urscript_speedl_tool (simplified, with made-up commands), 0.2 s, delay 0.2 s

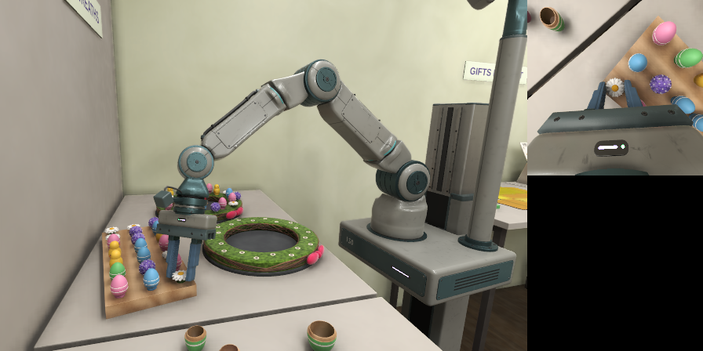R -158 314 560, -8 95 -30, -96 1 27, 33. Base. Camera 358, 1 19 98, 100 -3 0

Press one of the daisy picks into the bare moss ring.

speedl(in_tool([0.008, -0.044, -0.185, 0.07, 0.00, -0.21]), a=5)
rq_move(208)
set_base([0.000, 0.000, 0.00])
